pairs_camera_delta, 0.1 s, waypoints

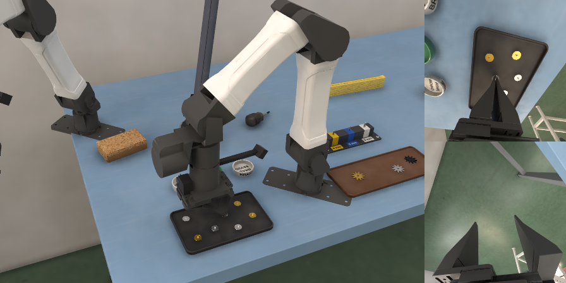R -460 50 908, 0 84 54, 95 17 -27, 75. L 25 142 953, 0 81 58, 40 53 -74, 1. Camera 694, 0 -81 -58

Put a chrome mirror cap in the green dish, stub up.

R: position x=+0 y=+0 z=+0 | L: position x=-6 y=-15 z=-9 rotation rx=-0.1 ry=-0.6 rz=+0.0 grip=-1
